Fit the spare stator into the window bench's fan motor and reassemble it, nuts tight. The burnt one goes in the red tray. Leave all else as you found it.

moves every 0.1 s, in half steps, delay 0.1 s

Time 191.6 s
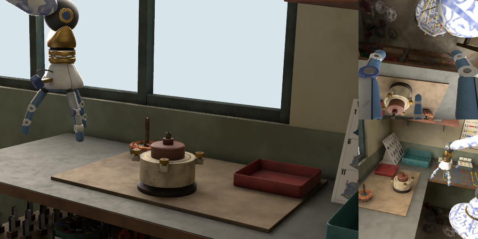C511 R436564542500600500440500580142t500418647i571541647m429541647e370470506

hold
R500494500
R500480500e500482500
R500464500e500464500
R500452500e500454500
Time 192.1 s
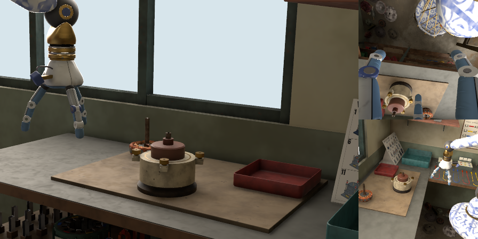C511 R436559542500600500440500580142t500418647i571541647m429541647e370467506

R500448500e498456499
R500450500e498456499
R500458500e500456500
R500470500e505458503
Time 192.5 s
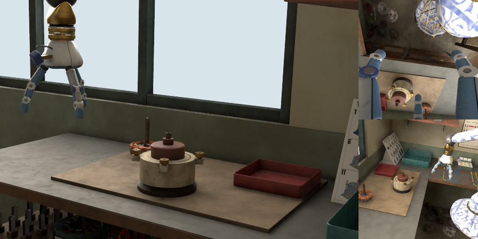C511 R436549542500600500440500580142t500418647i571541647m429541647e369458506

Re505474503
hold
hold
hold
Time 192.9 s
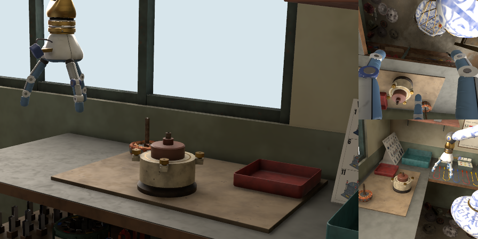C511 R436548542500600500440500580142t500418647i571541647m429541647e370454506

hold
hold
R500498500 B504499500
B510496500
B517493500
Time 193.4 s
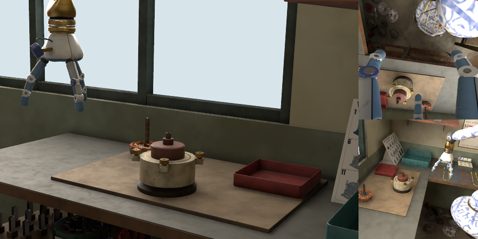C511 R437547543500600500440500580142t500418647i571541647m429541647e372454507

B524490500
B530488500
B535485500
R503500499 B539484500
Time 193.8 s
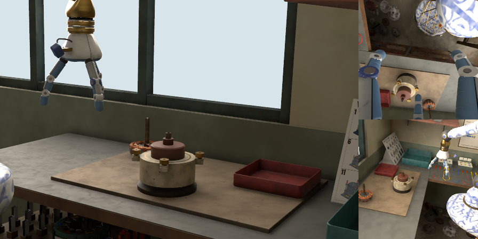C511 R450547546500600500440500580142t500418647i571541647m429541647e384454510

B543482500
B546481499
B547481499
B547481500
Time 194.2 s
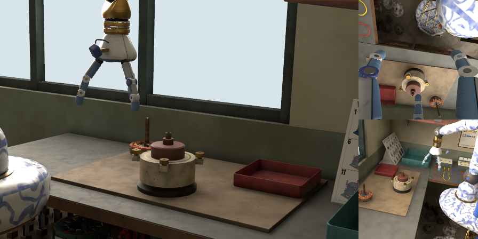C511 R470548551500600500440499580142t500418647i571541647m429541647e404454515

B547481500
B544482500
B541483500
B537485500
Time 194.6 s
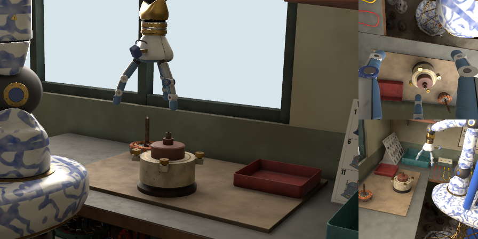C511 R490548556500600500440500580142t500418647i571541647m429541647e424454521

B533487500
B527489500
B520492500
B512495500
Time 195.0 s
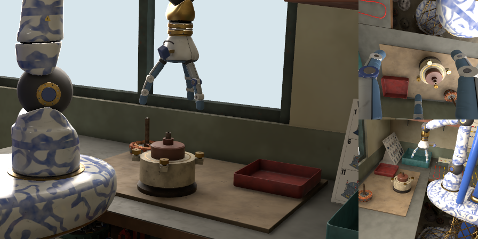C511 R502548560500600500440499580142t500418647i571541647m429541647e436454524

hold
hold
hold
hold
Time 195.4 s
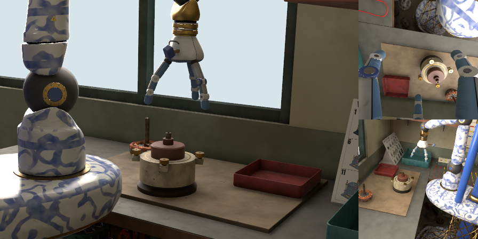C511 R503547560500600500440500580142t500418647i571541647m429541647e437454524

hold
R497494510t500505500i496498500m504498500
R494490519498502499500t500510500i491495500m509495500
R492496532498504499500t500511500i490494500m510494500
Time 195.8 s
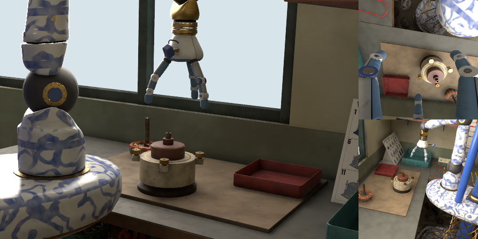C511 R502546562500600500440500580137t500424647i566538647m434538647e437454525

R490504538500508500500t500510500i491495500m509495500
R491510541502512501500t500507500i491495500m509495500
R491514541502516501500t500505500i491495500m509495500
R491516541500520500500t500505500i491495500m509495500
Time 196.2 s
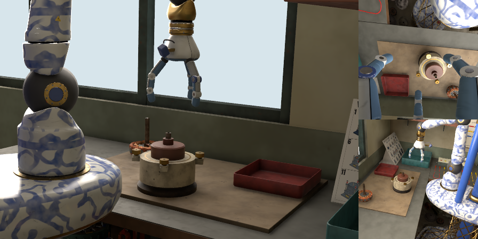C511 R500548570500600500447500585111t500435647i554531647m446531647e440454527

R491516541501524498500t500506500i491495500m509495500
R489516540501526498500t500507500i491495500m509495500
R489518540502526501500t500508500i491494500m509494500
R492518539502526501500t500508500i490494500m510494500
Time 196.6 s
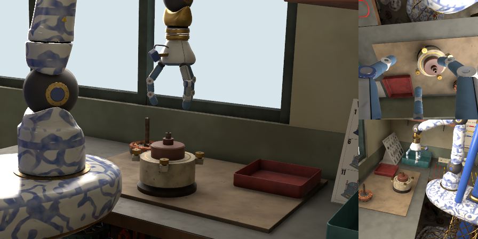C511 R498552579500600500464500593089t500443647i543525647m457525647e444455530

R492520539500526500500t500508500i490494500m510494500
R490520538500528500500t500508500i489494500m511494500
R490520538503528499500t500509500i489494500m511494500
R491520536503526499500t500512499i495497499m505497499
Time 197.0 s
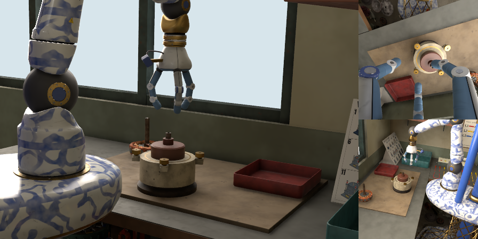C511 R497556587500600500483500599063t500454647i531518647m469518647e449456534

R491522536500524500500t500512499i495497499m505497499
R491524536500520500500t500512500
R491524536500518500500t500503499i492496498m508496498
R491524534502514501500t500501500i499499500m501499500
